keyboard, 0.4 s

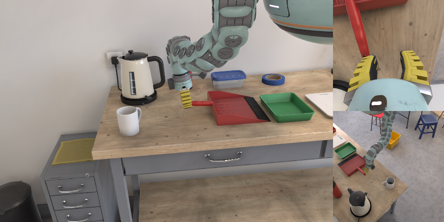R 46 504 1095, 14 99 1, 7 0 -100, 48. Camera 593, -3 44 90, 100 7 0

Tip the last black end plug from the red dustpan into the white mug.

> d27 r41 w31 x1
